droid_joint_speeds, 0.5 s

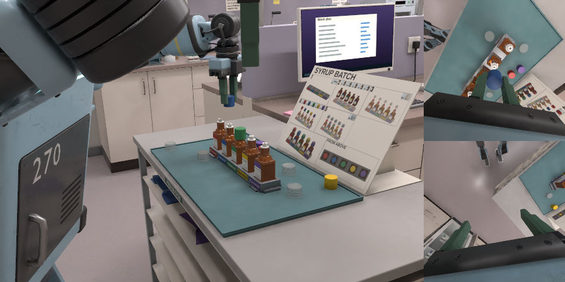R joints 126 18 -73 84 -69 115 -106, 426 -75 401, 0 0 -100, 0 100 0, 110. L joints 87 88 -60 103 -88 104 158, 362 533 206, 0 0 -100, 60 80 0, 30. Torso joints 494. Base. Camera 425 -631 457, -10 95 -31, 100 9 -5

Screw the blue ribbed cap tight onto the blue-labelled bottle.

[0.00, 0.00, 0.00, 0.00, 0.00, 0.00, 0.00, 0.00, -0.23, 0.06, -0.15, 0.06, -0.07, -0.37, -0.01, 0.82, 0.000, 0.000, 0.000, 0.000]
